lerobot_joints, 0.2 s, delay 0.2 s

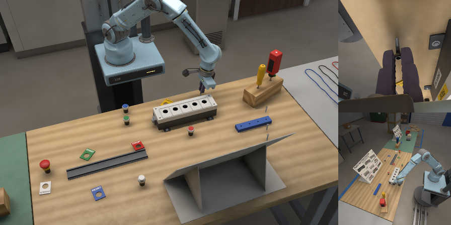R joints -26 42 16 98 -40 59 -51, 492 289 41, 0 -18 -98, 100 1 0, 8. Torso joints 507. Base. Camera 1671 -258 1170, -67 22 -70, 33 94 -2
{"j1.pos": -26.1, "j2.pos": 42.3, "j3.pos": 15.9, "j4.pos": 97.5, "j5.pos": -40.2, "j6.pos": 59.0, "j7.pos": -50.7, "grip.pos": 11, "t1.pos": 507.2, "forward.pos": 0.0, "left.pos": 0.0, "turn_left.pos": 0.0}

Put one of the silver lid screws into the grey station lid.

{"j1.pos": -25.5, "j2.pos": 40.3, "j3.pos": 16.3, "j4.pos": 97.1, "j5.pos": -40.0, "j6.pos": 61.6, "j7.pos": -52.7, "grip.pos": 0, "t1.pos": 507.3, "forward.pos": 0.0, "left.pos": 0.0, "turn_left.pos": 0.0}
